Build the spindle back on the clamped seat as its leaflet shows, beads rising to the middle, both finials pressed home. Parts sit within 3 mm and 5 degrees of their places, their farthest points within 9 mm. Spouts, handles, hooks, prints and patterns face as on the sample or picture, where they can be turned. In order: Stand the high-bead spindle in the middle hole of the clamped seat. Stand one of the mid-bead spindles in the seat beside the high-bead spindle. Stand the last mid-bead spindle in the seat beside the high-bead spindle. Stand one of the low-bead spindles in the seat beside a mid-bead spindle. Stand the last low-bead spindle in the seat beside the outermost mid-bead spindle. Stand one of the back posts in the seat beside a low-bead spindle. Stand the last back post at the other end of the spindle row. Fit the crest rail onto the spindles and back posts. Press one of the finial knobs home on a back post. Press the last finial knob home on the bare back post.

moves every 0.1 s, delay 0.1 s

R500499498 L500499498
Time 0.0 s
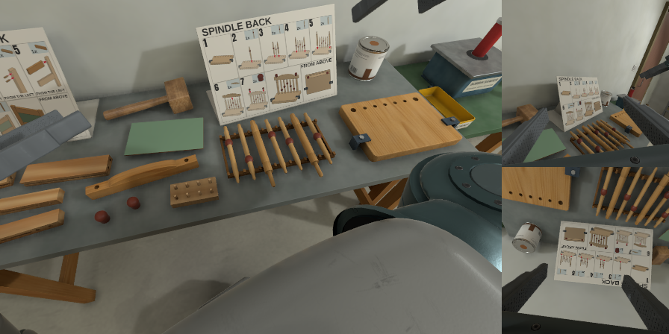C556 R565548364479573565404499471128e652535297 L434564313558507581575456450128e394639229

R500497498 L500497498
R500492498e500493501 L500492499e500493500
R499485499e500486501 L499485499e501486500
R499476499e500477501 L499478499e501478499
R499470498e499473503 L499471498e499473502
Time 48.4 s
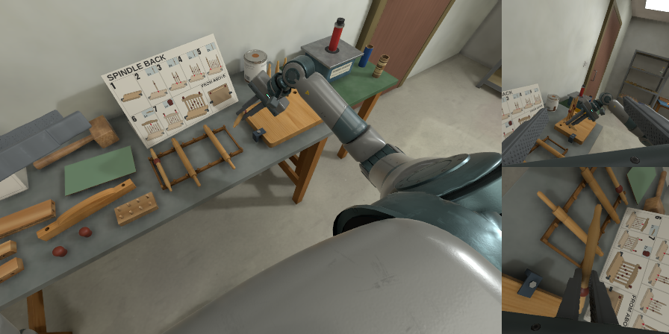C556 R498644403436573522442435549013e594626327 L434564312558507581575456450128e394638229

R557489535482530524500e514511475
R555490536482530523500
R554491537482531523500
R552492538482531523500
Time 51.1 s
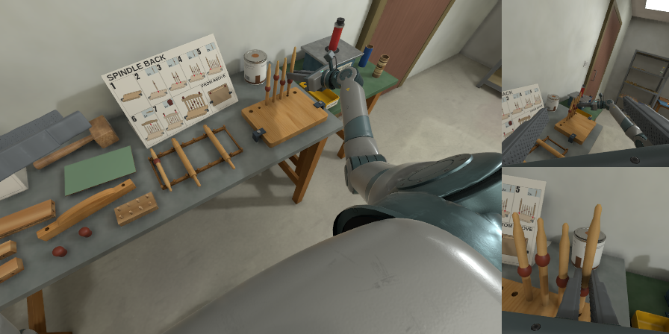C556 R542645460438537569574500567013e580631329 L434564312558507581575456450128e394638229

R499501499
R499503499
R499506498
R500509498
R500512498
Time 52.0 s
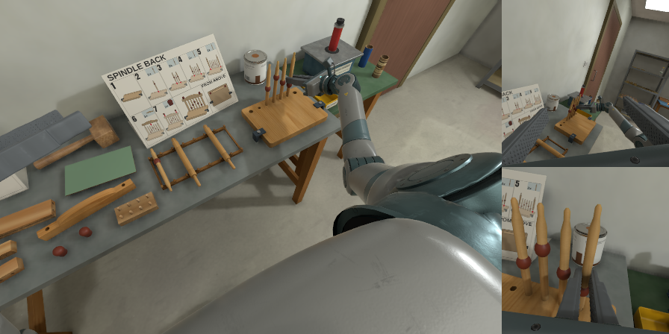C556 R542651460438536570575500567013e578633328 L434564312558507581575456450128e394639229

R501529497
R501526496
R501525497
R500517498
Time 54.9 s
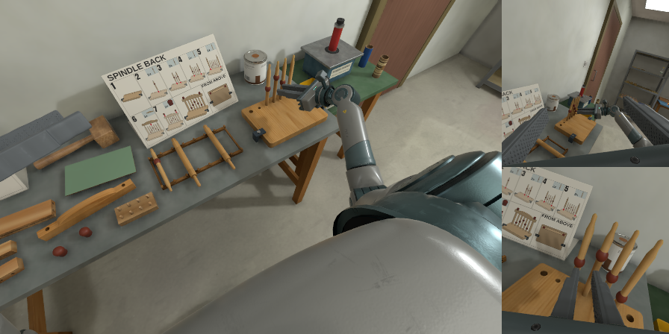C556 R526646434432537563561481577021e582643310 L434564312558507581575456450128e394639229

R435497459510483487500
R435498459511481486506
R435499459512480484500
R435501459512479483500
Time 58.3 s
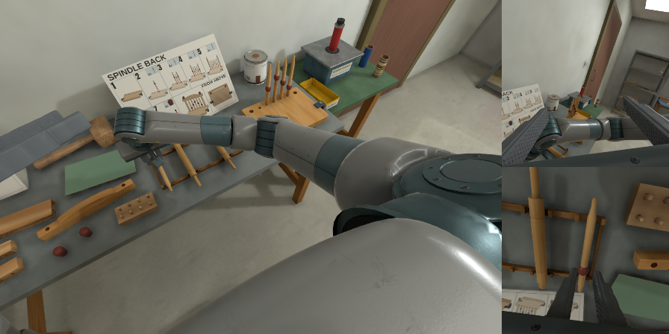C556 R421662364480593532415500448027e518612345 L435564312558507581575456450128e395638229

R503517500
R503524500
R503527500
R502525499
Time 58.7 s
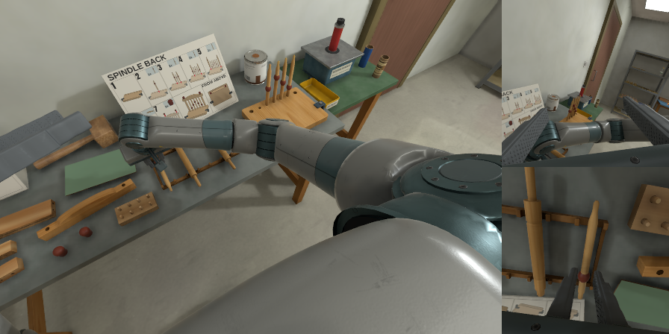C556 R421669364480593532415500448027e519615344 L435564312558507581575456450128e395638229

R502518500
R501510499
R501504499500500500473
hold
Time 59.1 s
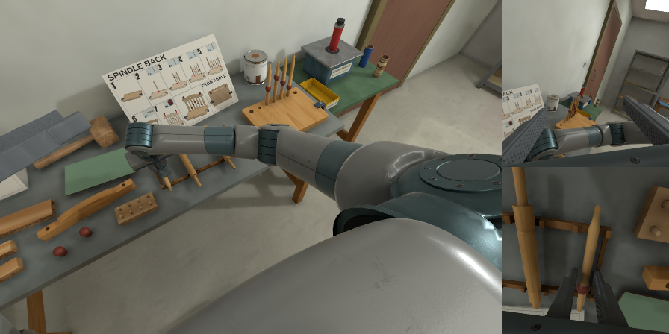C556 R422674364480593532415500448015e520617342 L435564312558507581575456450128e395638229

hold
hold
R501495500
R501487500
R503472502499501501500
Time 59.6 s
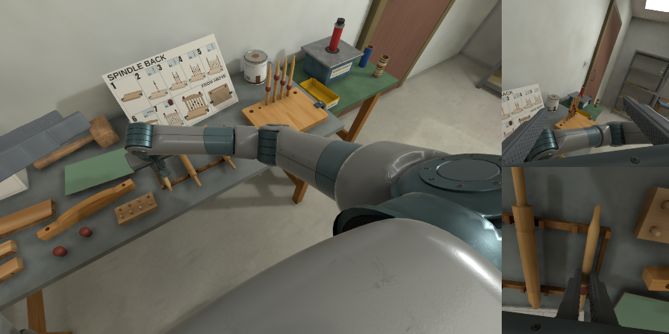C556 R421673364480593532415500448013e520616343 L435564312558507581575456450128e395638229

R507456504498504503500
R515449510494510508500
R526451518490517514500
R535460526485524519500
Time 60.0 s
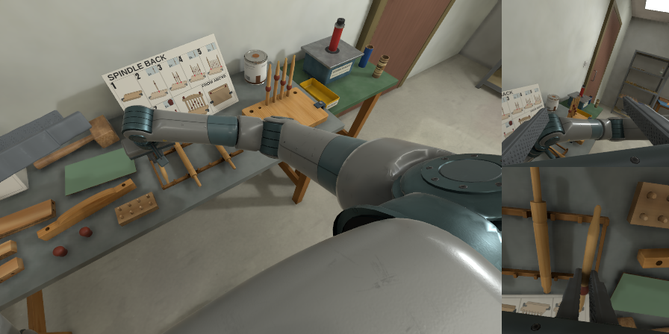C556 R425659367476593529411491456013e525613347 L435564312558507581575456450128e395639229

R541470530483528522500
R544478532482530524500
R545483533482530524500
R546485533483530524500
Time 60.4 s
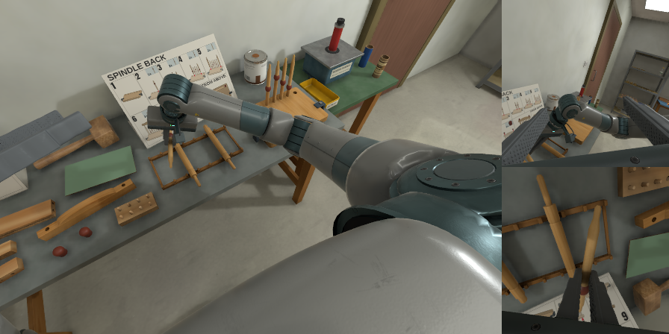C556 R438650377460589521408461491013e544618347 L435564312558507581575456450128e395638229

R547485533483530524500
R549486532483530524500
R550486532482530524500
R552487533482530524500
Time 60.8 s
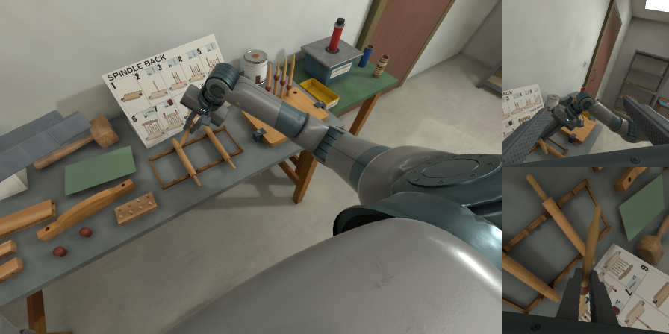C556 R454646388444580520425440530013e564623342 L435564312558507581575456450128e395638229

R553488533482530524500
R554489533482530524500
R555490533483530524500
R555490533483530524500
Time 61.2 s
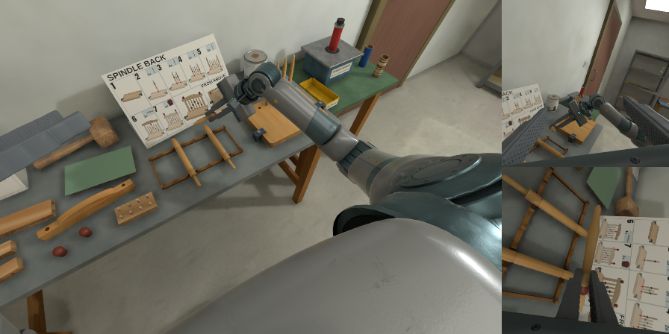C556 R471642399431567526459434563013e580628332 L434564312558507581575456450128e394638229

R554491533483530524500
R553492532482531524500
R552493532482531523500
R551494531482531523500
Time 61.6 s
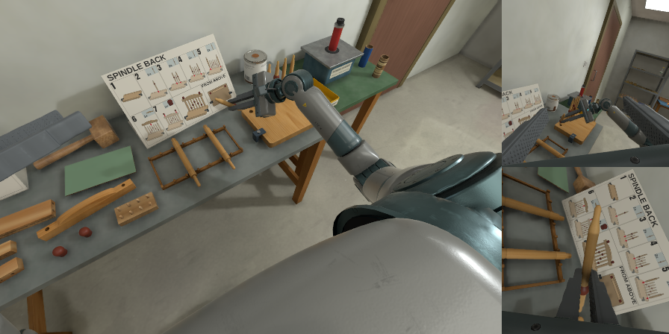C556 R489640410425554538502444583013e588634321 L434564312558507581575456450128e394638229

R550495531483530523500
R549496530483530524500
R547498530483530524500
R543500531482530524500
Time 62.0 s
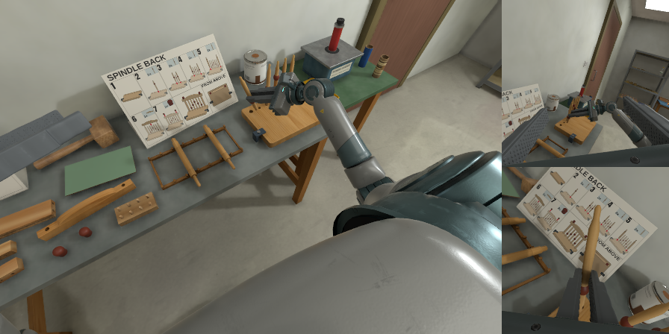C556 R507639422428542556548472583013e587640312 L434564312558507581575456450128e394638229

R539502532483530523500
R527506534485526519500
R511510535489519514500
R495512532494512508500
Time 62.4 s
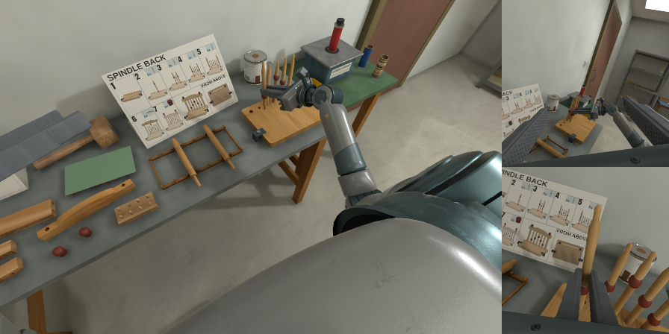C556 R515641432436538567571496571013e577645309 L434564312558507581575456450128e394639229

R487512526497506504500
R487509518
R492504509
hold
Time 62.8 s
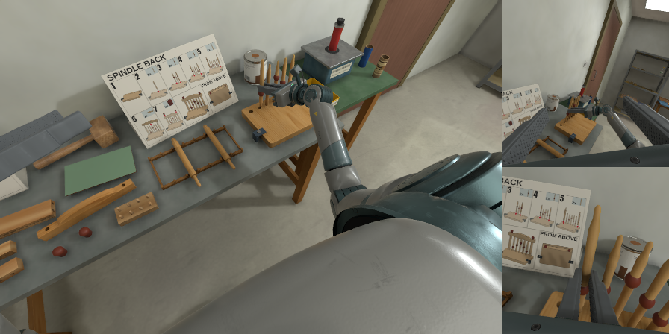C556 R512644439438538569574500567013e570644313 L434564312558507581575456450128e394638229

hold
hold
hold
R499501499
R499503499501500501500
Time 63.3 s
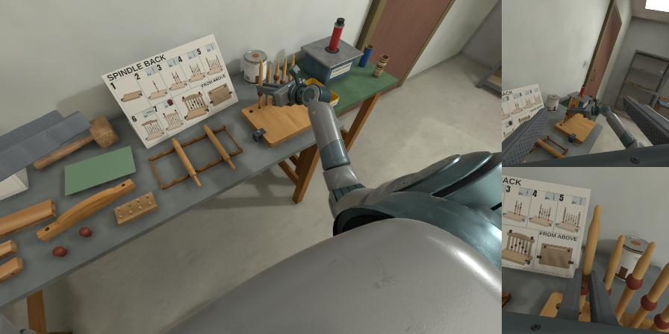C556 R511645439438538569574500567013e570644313 L434564312558507581575456450128e394639229

R499506499
R500509498
R500512498
R500515499
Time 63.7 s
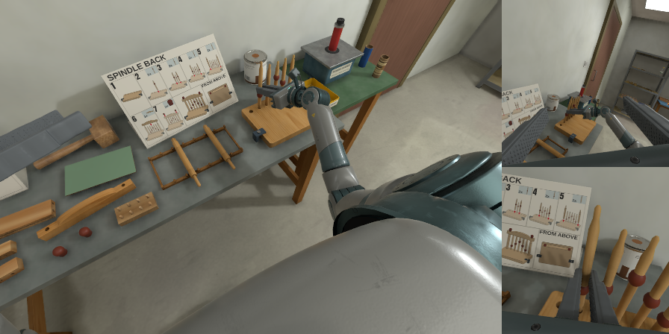C556 R511647439438536569574500567013e570645312 L434564312558507581575456450128e394639229

R500520499
R500525498
R501528498
R501528497
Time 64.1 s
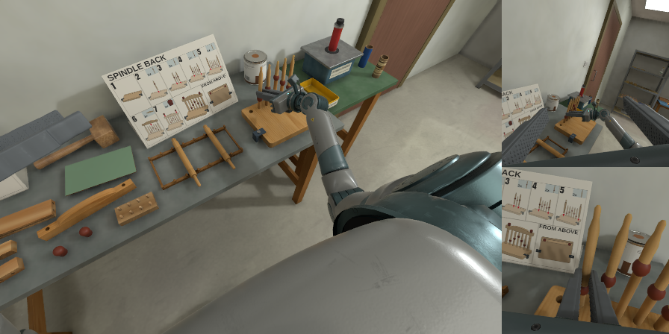C556 R511652440437535570575500567013e569646311 L434564313558507581575456450128e394639229

R502526496
R501525497
R500516498
R500509499
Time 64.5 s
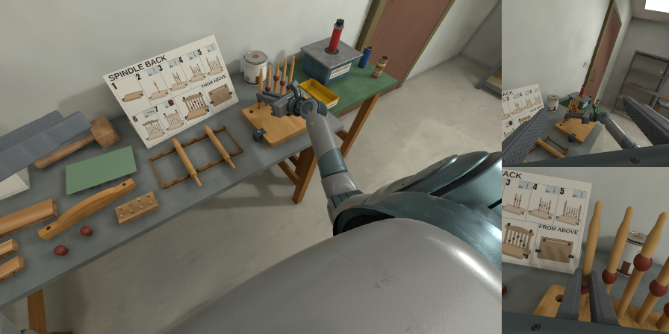C556 R511653440437532571575500566013e569647311 L434564313558507581575456450128e395639230

R499505499
R499501499
R500500498
hold
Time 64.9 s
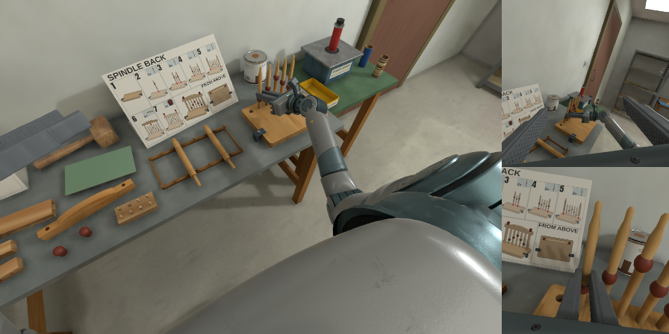C556 R511653439438535570575500567013e569646310 L434564313558507581575456450128e394639229

hold
hold
R500499498500500500500
R501499498501500501500
R501499498502500501500
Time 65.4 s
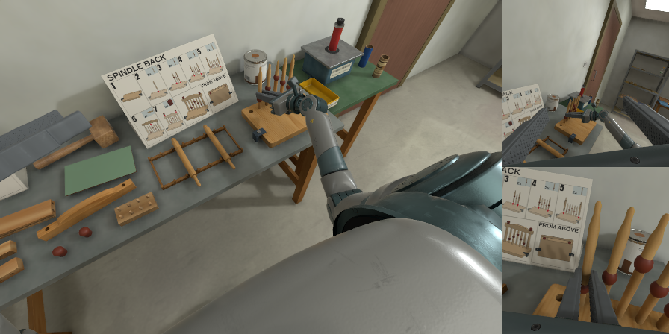C556 R511653439438535570575500567013e569646310 L434564312558507581575456450128e394638229

R500499499501500501510
R500499499500500500508
R501498498500500500500
R505495493
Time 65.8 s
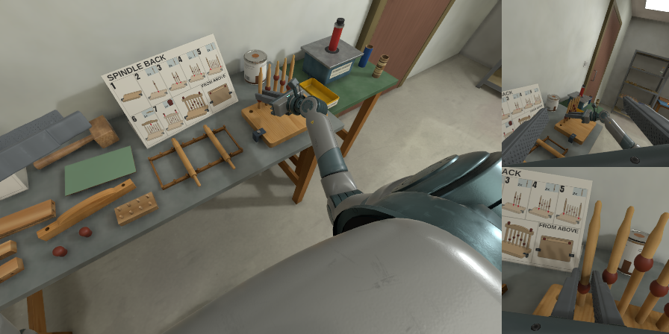C556 R511653439437534570575500567021e569646309 L434564312558507581575456450128e394638229

R510491486501499500500
R516485475502496497500e525501486
R518480466505492494500e537498484
R509481465509484488500
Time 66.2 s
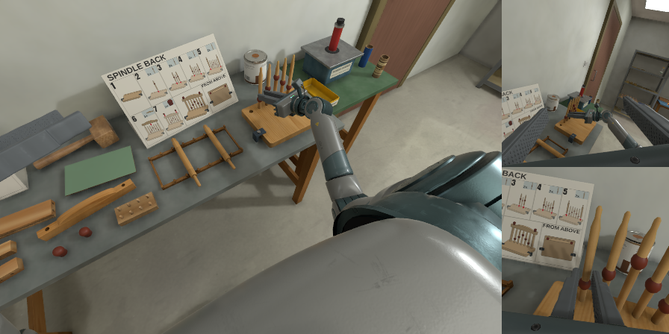C556 R515649433436534569572496569021e575647305 L434564312558507581575456450128e394638229

R494485469514477482500
R482490475517472478500
R475494478518470476500
R474497478518469476500
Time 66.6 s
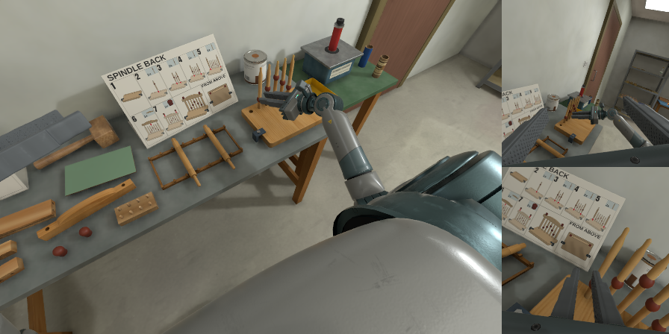C556 R511646423426540554543466584021e588641308 L434564312558507581575456450128e394638229

R474498475518469476503
R476500472517469476500
R478502469517469476500
R479504467518469476500
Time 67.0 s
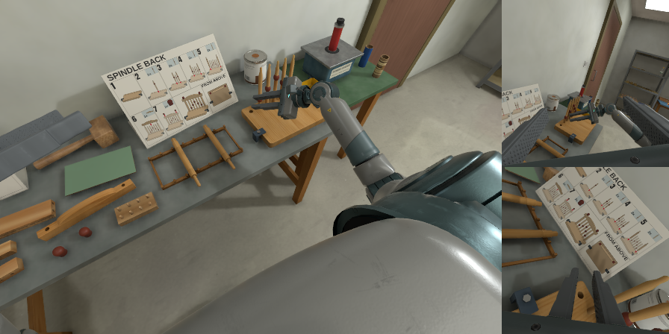C556 R503646416423551539506445584024e595633317 L434564312558507581575456450128e394639229

R480506465518469476500
R481507463518469476500
R483507462517469476500
R484508462517469476500
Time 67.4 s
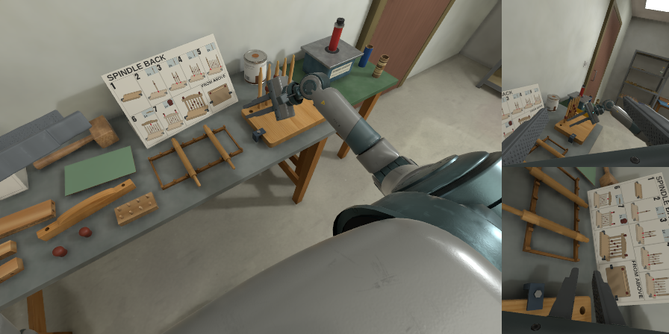C556 R496649403429567523457434562024e598626324 L434564312558507581575456450128e394638229

R485509462517469476500
R486511462518469476500
R487512462518469476500
R487512463518470476500
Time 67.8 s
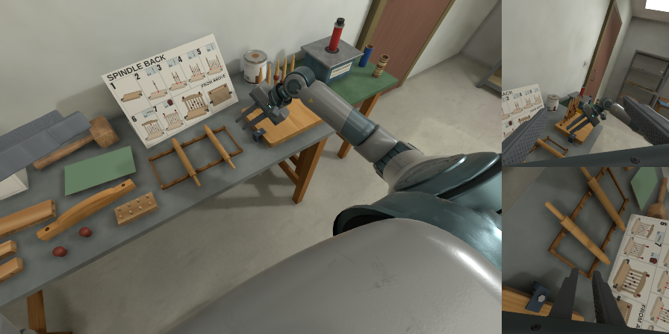C556 R492652392441579516427440532024e597621331 L434564312558507581575456450128e394638229

R487512464518470476500
R488512465518470476500
R489513466517469476500
R489513466517469476500
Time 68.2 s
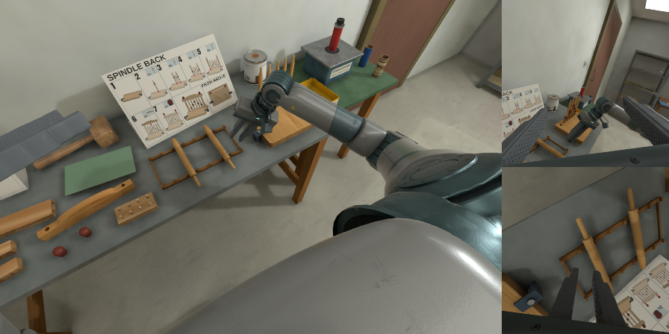C556 R488657381460590516409460493024e591618337 L434564312558507581575456450128e394638229

R489514468517470476500
R490512471516473479500
R492510475514477481500
R494508480510482486500
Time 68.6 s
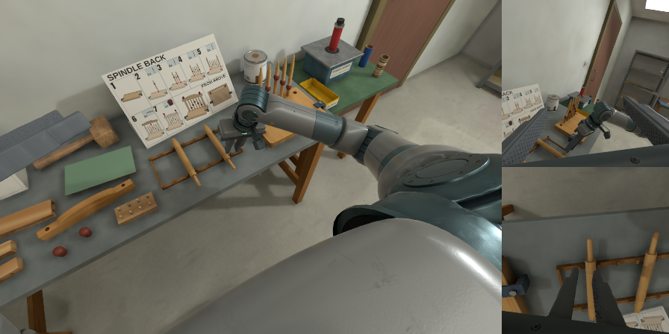C556 R485661371477594524410488459024e582618342 L435564312558507581575456450128e395638229

R495506485508487489500
R497503491504492494500
R498501495502496497500
hold
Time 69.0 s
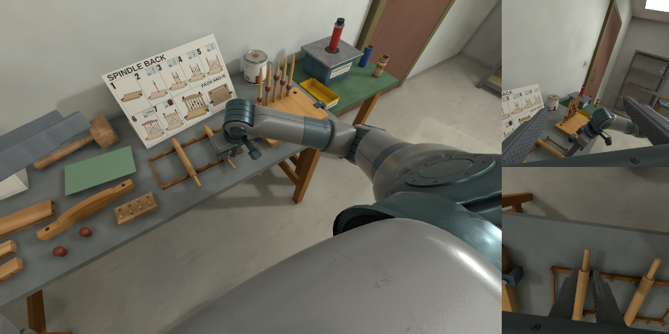C556 R484663368483595528415500448024e578618343 L435564312558507581575456450128e395638229

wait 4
R501499499
R501500499
hold
hold
hold
R501506499
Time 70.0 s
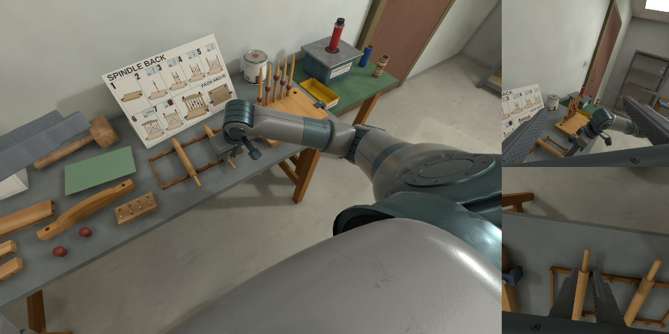C556 R484663368483595528415500447024e578618343 L434564312558507581575456450128e394638229

R502513500
R502521499
R502525500
R501525500
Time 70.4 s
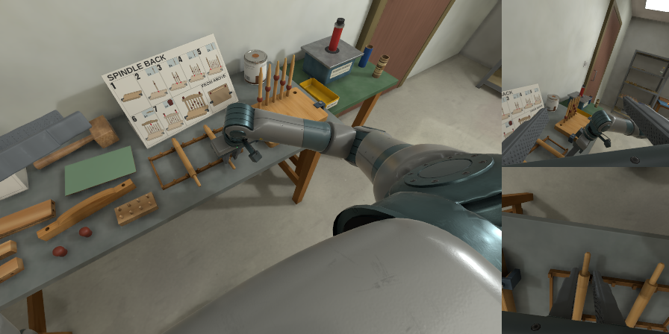C556 R484669368483595527415500447024e579620341 L434564312558507581575456450128e394638229

R500522499
R500514499
R500506499501500500476
R500501499
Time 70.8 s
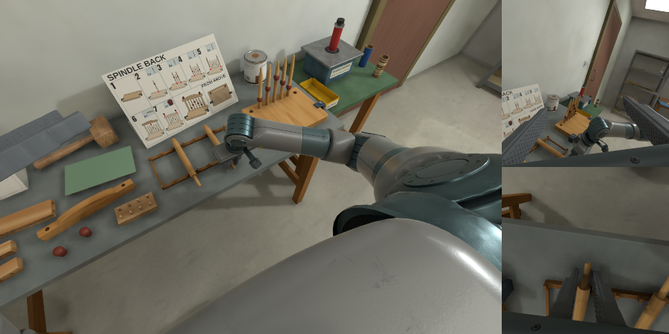C556 R484675368483595528415500448023e579622339 L434564312558507581575456450128e394638229

hold
hold
R500498499
R500491499
R500480499499500500500
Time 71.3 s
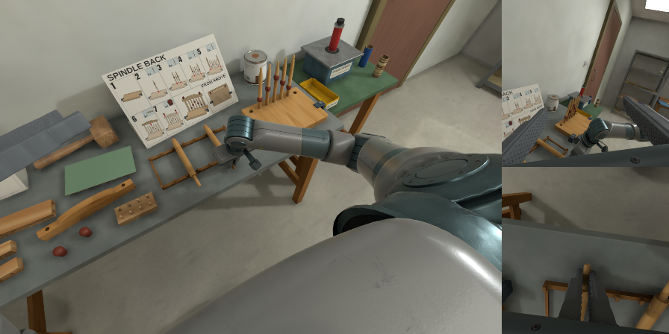C556 R484675368483595528415500447009e579622339 L434564312558507581575456450128e394638229

R500461500498503503500
R501446501495508506500
R501436502491516512500
R502436503486522518500
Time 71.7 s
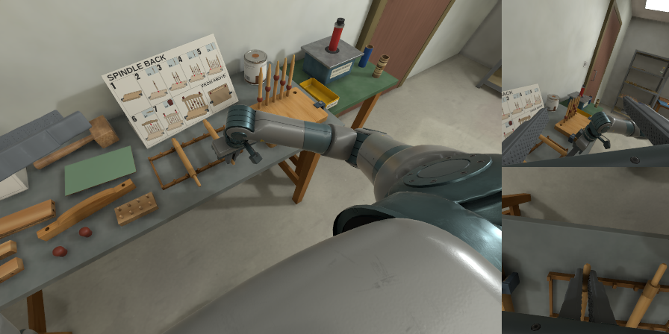C556 R484663368481595526413495452009e580618343 L434564312558507581575456450128e395638229

R502440505484527522500
R502446506482530524500
R502450507482531525500
R502453507482531525500
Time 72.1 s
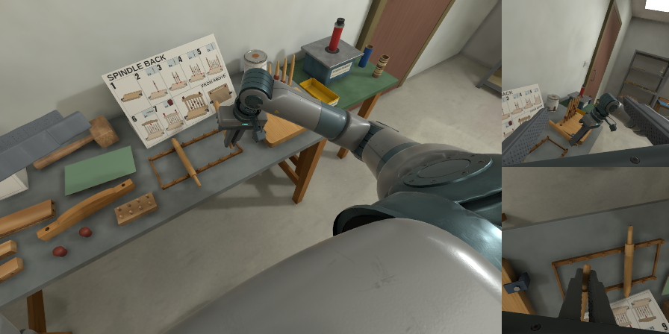C556 R485644370464592517407467483009e585616342 L434564312558507581575456450128e394639229

R503455509482531525500
R505457512482531525500
R507459515482531525500
R509460518482531525500
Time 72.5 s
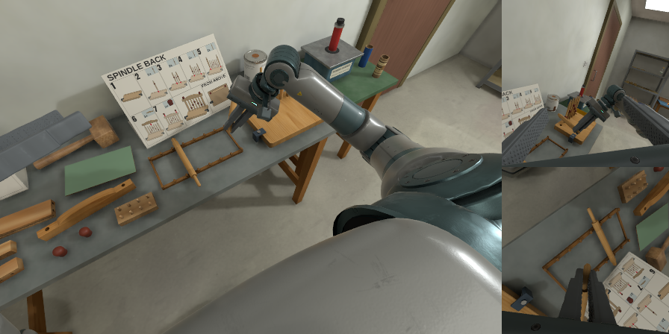C556 R486629373445582515422443524009e592618337 L434564312558507581575456450128e394638229

R511461520482530525500
R513463523482530525500e503519478
R515465527482531524500
R518468531482531524500
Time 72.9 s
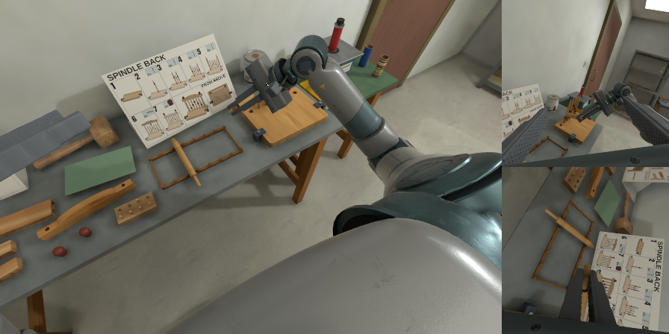C556 R489617380429567521454434559009e594624330 L434564312558507581575456450128e394638229

R522471535482531524500
R525475539482531525500
R530478544482531525500
R535482549482531524500
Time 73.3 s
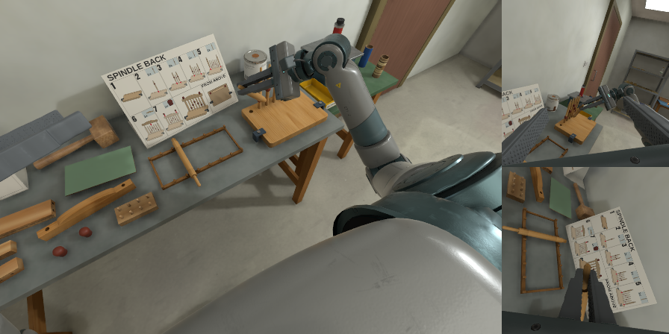C556 R497608392422552534497443582009e592631323 L434564312558507581575456450128e394639229

R540487554482531524500
R544490558483530523500
R547493559484528522500
R550495559486526520500
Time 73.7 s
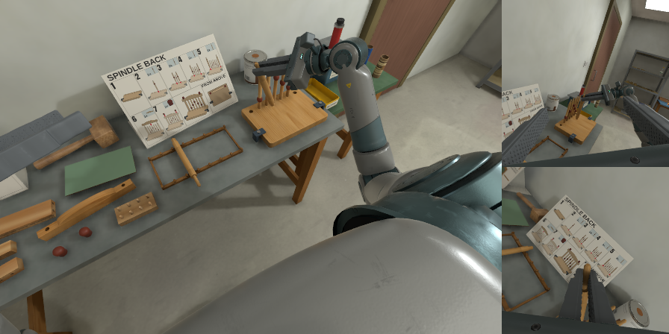C556 R510604410424540551539466585009e586635320 L434564312558507581575456450128e394639229

R552498557488523517500
R553501556489520514500
R555503553492516511500
R556505551493512509500
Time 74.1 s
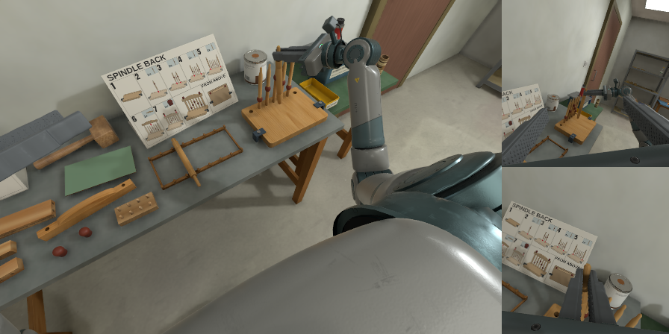C556 R527603429431534564564488576009e583635323 L434564312558507581575456450128e394639229

R557507549496509506500
R556509549497506504500
R551511547498505502500
R544511546498504502500
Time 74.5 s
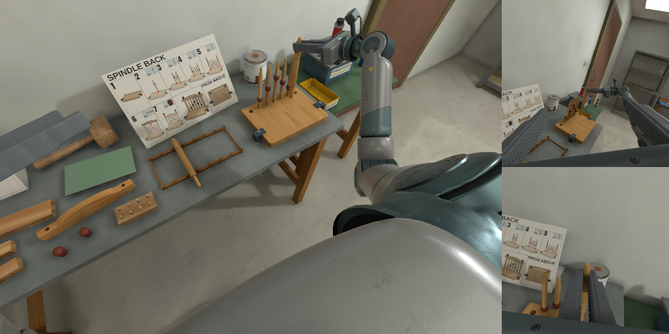C556 R545607446434533568571497570009e587628329 L434564312558507581575456450128e394639229

R526514543
R509515540499502501500
R494514533
R487511525
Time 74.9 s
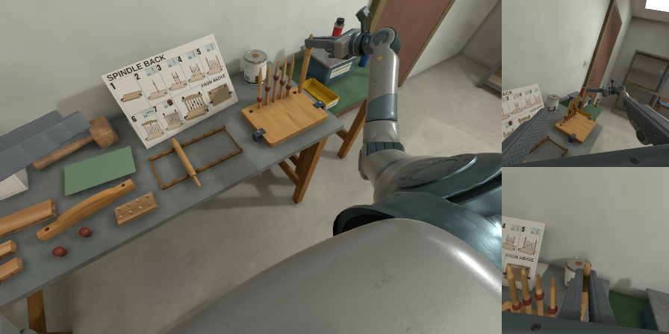C556 R553612461436532569573501568009e585622337 L434564312558507581575456450128e394639229

R488506514501501499500
hold
hold
hold
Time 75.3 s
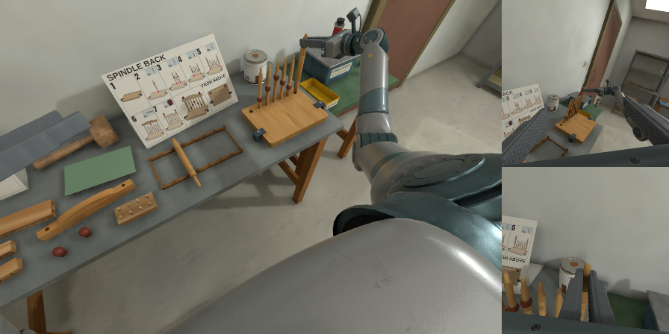C556 R550614466437532570574500567009e583621339 L434564312558507581575456450128e394639229

hold
hold
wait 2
R499497498
hold
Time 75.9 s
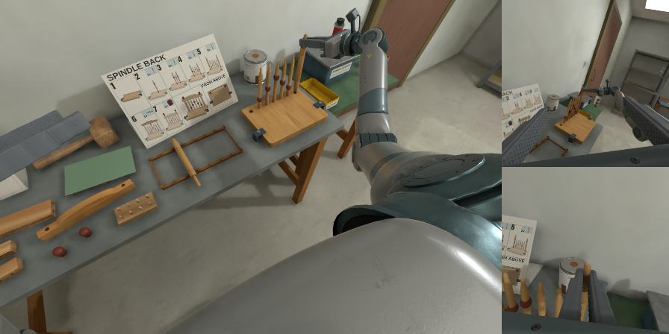C556 R550614466437532570574500567009e583621339 L434564312558507581575456450128e394639229

hold
hold
R500501498
R500503497
R500507497
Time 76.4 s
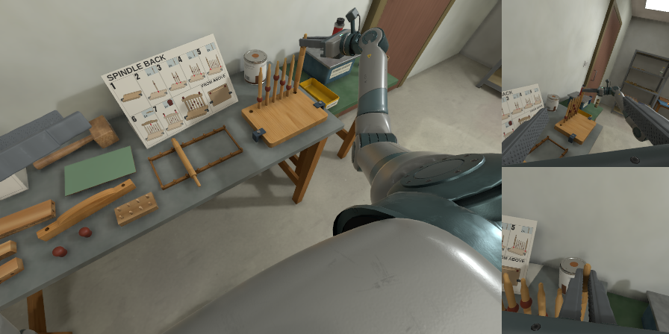C556 R550615466437533570574500567009e583621338 L434564312558507581575456450128e394639229

R500509497
R500512498
R500514498
R500520498
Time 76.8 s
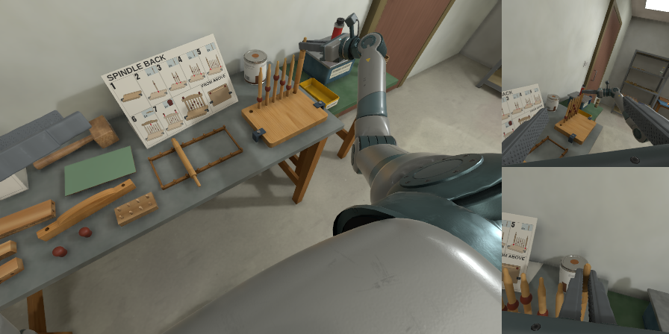C556 R551617466436532570574500567009e583622338 L434564312558507581575456450128e394639229

R499529498
R499536498e492508496
R500540498
R500537499
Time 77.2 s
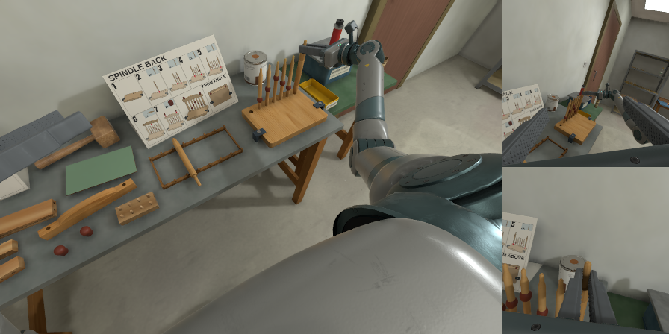C555 R551621467436528572574499567010e581624338 L434564313558507581575456450128e395639231

hold
R498522501
R497513501
R497509501
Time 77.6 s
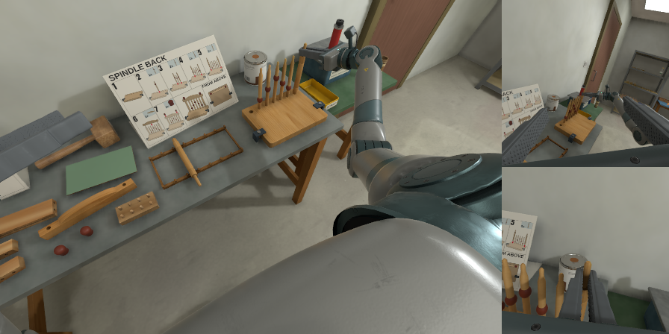C556 R551622467436528572574499567009e581624338 L434564313558507581575456450128e395639230

R497505501
R498504499
hold
hold
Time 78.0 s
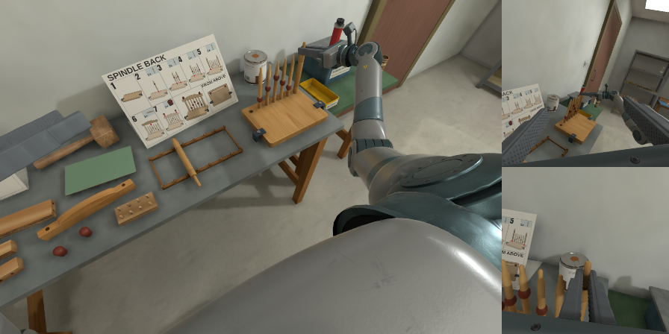C556 R550622466436530571574500567009e581624337 L434564312558507581575456450128e394639229

hold
R500506498
R500510497
R501519496
R502527496
R502529496
